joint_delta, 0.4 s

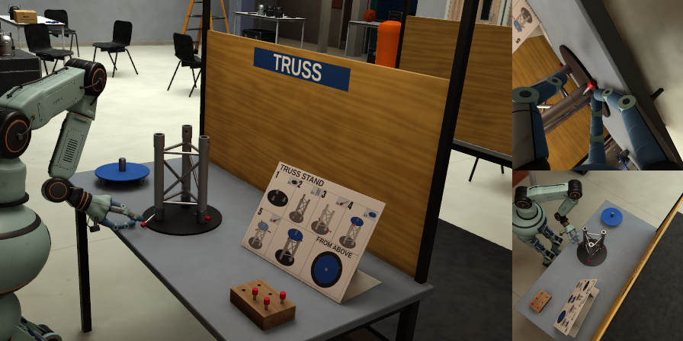R joints -26 64 138 -133 83 76, 361 14 741, 78 -40 -49, 12 85 -50, 31, tips 0 -58 147, 3 0 146, -8 3 148. Torso joints 258. Base. Camera -548 -1309 1484, 70 63 -33, 68 -73 6

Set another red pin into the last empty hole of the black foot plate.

R543512465459503473482t500510500i500502501m505499498
